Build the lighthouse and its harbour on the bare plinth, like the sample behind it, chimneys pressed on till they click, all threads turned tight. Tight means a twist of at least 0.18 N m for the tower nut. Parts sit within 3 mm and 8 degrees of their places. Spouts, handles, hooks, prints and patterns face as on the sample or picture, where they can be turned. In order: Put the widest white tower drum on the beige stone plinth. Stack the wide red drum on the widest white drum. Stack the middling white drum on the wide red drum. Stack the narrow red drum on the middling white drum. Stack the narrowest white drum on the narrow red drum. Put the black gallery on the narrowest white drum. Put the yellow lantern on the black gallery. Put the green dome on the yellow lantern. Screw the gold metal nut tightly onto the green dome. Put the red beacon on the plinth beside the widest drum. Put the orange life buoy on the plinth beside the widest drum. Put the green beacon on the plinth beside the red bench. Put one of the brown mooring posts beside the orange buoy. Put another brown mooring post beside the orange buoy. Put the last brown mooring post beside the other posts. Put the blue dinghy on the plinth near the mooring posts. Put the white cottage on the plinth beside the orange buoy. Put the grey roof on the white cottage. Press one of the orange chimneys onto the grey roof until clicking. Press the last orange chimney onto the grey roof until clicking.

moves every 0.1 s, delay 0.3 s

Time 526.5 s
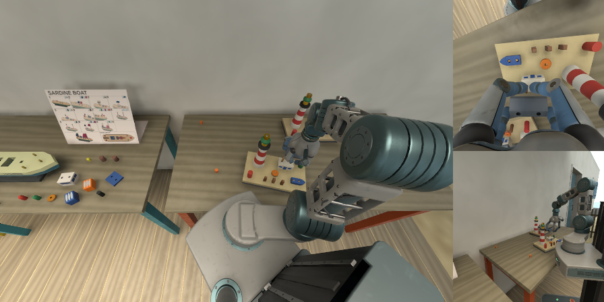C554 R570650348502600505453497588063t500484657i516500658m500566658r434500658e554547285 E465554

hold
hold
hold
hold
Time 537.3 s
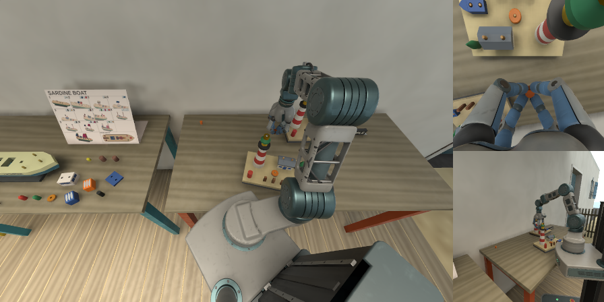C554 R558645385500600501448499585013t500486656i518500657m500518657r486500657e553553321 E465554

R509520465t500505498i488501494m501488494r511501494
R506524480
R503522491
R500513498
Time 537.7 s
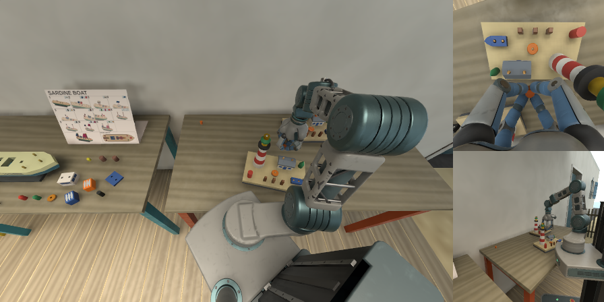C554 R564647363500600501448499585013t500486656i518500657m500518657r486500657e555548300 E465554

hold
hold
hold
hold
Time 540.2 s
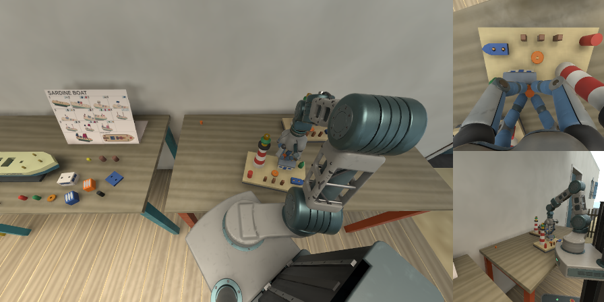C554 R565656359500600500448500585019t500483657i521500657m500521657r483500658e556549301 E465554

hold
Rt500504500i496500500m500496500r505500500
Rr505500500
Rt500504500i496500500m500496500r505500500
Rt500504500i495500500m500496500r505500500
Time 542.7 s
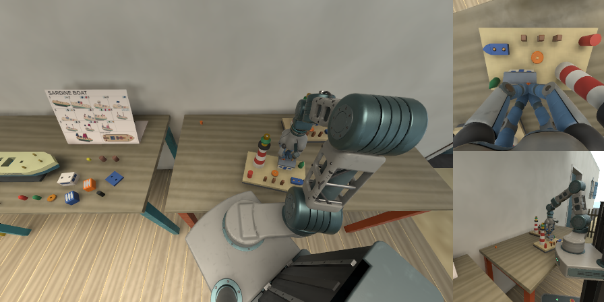C554 R565656359500600500448500585002t500490659i511500659m500511659r490500659e556549301 E465554

Rr540500469
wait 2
R500499501t500523485i466500475m500468476r536500474
R500485504t500506493i487500488m500488489r514500488
R499473520t500486499i512500498m500513498r488500498
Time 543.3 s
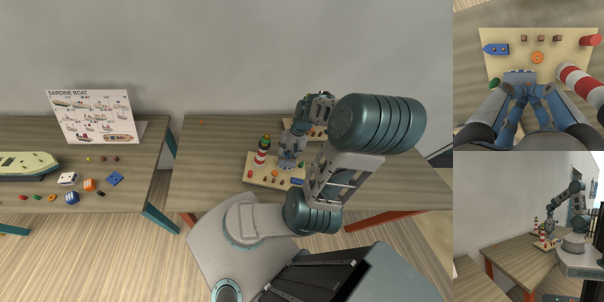C554 R565656359500600500448500585000t500491658i509500658m500509658r491500659e556549302 E465554

R497471537t500480500i522500500m500522500r478500499
R493486553t500481501i520500501e501509540
R488501560
R476509558
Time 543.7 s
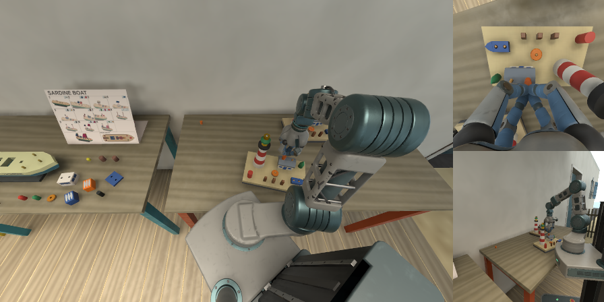C554 R565649362500600500448500585004t500488656i511500656m500511656r489500657e556548301 E465554

R464511554t500498500
R454512546
R448512539
R444512534
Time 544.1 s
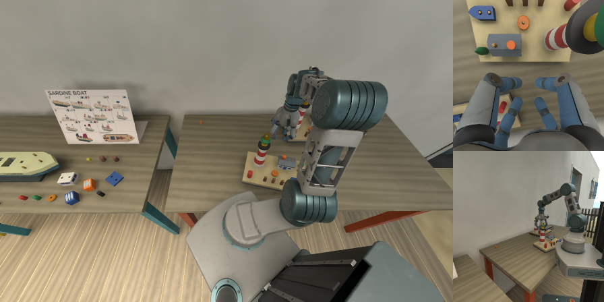C554 R559648386500600499448500585042t500470657i531500657m500531658r469500658e554553320 E465554

R442512530e473514531
R441511528e472517529
R441511527e469516530
R441512528
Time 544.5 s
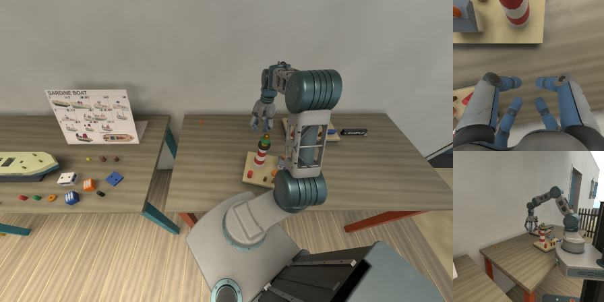C554 R538653404500600499448501585044t500469657i531500657m500531658r469500658e545558338 E465554

R442512528
R442511527
R442511527
R442511527
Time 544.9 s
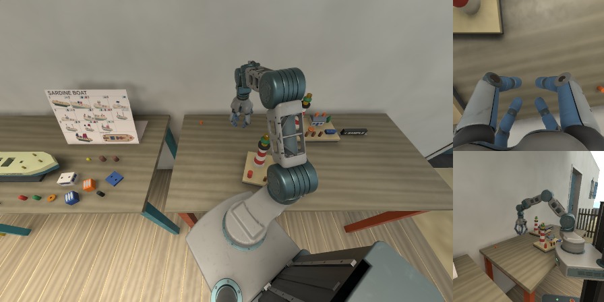C554 R513658416501600499448501585044t500469657i531500657m500531658r469500658e531565352 E465554

R442511528
R442511527e458532526
R444512526
R452515523
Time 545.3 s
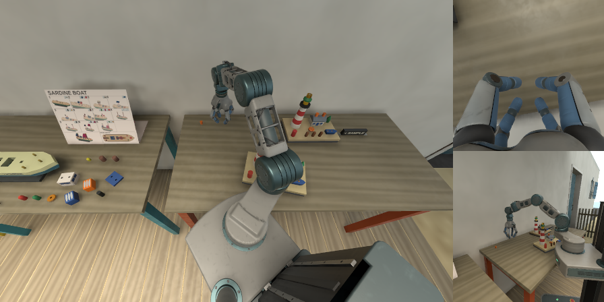C554 R487663428501600499448501585044t500469657i531500657m500531658r469500658e514574366 E465554

R460517519
R473518513
R486518508
R495511504
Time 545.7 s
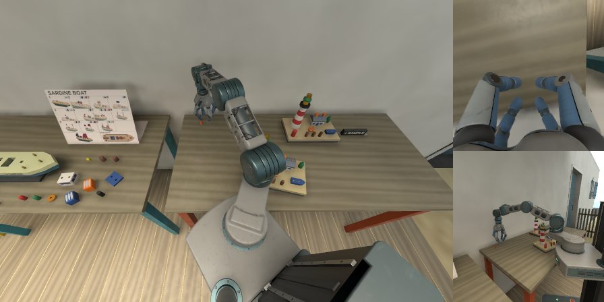C554 R464668439501600499448501585044t500469657i531500657m500531658r469500658e495588377 E465554

hold
R500500500
hold
hold
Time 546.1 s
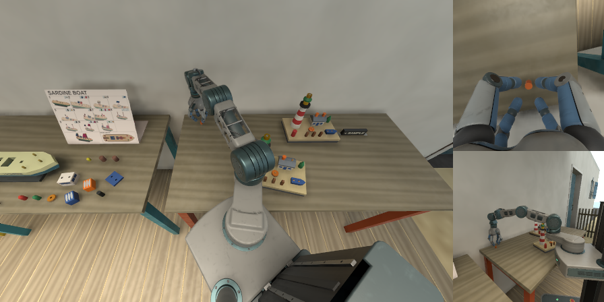C554 R455675443501600500448500585044t500469657i531500657m500531658r469500658e488596380 E465554

hold
R501507500t500505500i495500500m500494500r505500500
R501514500
R501516500t500505500i495500500m500494500r505500500
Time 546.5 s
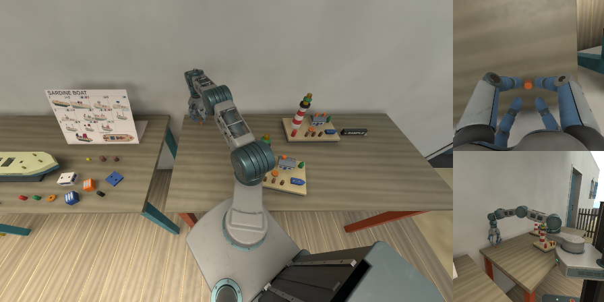C554 R455675443500600500448500585044t500469657i531500657m500531658r469500658e488596380 E465554

R500513500t500505500i495500500m500494500r505500500
R500510499t500505500i495500500m500494500r505500500
R500507500t500505500i495500500m500494500r505500500
Rt500505500i495500500m500494500r505500500
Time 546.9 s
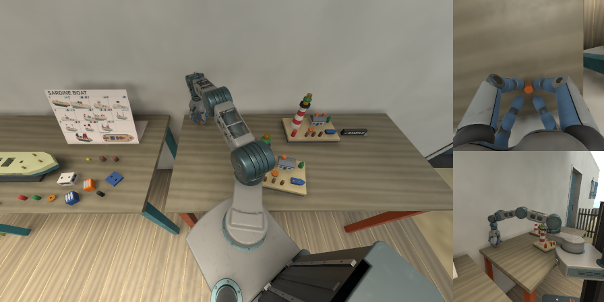C554 R456680443500600500448500585033t500474657i526500657m500526658r474500658e488598381 E465554

Rt500505500i495500500m500494500r505500500
Rt500505500i495500500m500494500r505500500
Rt500505500i495500500m500494500r505500500
Rt500500499i495500500m500499499r506500500
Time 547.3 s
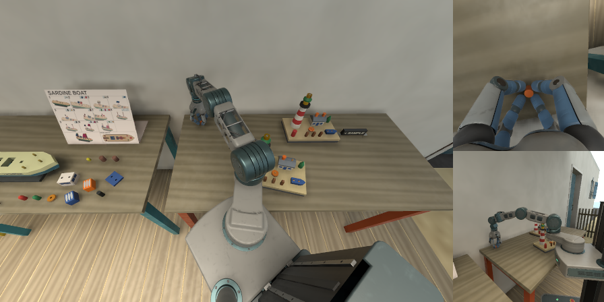C554 R456683443500600500448500585017t500481657i520500657m500518658r480500658e487599381 E465554

Rt500502499i498500499m500496498r502500499
Rt500505498i494500497m500491496r506500497
Rt500508497i490500494m500487494r510500494
Rt500510495i487500493m500485492r513500493
hold
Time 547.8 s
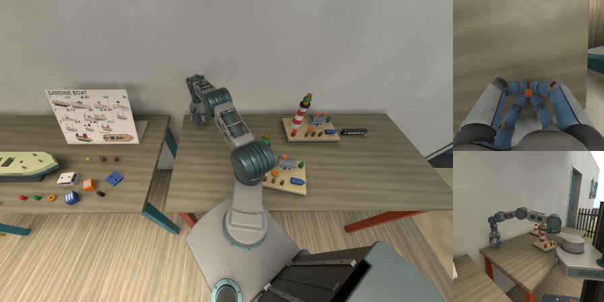C554 R456683443500600500448500585015t500482658i517500658m500516658r483500658e487599381 E465554

Rt500509496
hold
hold
R505488498
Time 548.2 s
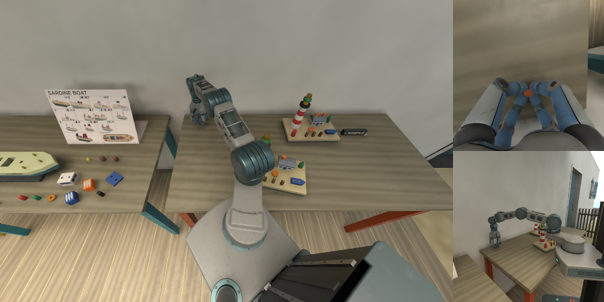C554 R456683443500600500448500585012t500484657i516500657m500515658r484500657e487599381 E465554

R512477495
R527473488e526474489
R540477481e537469483
R550482477e543468479
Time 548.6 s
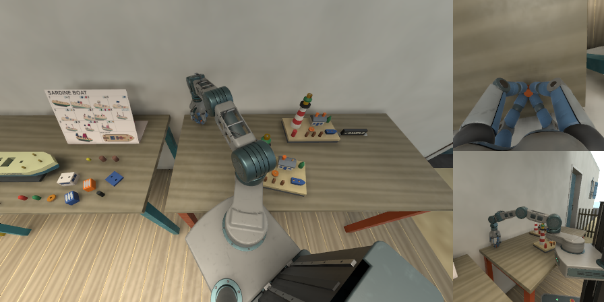C554 R457680442500600500448500585012t500484658i516500657m500515658r484500657e488598380 E465554

R554486476e544470477
R556489475e542473477
R556490474e540475476
R556490474e539478475
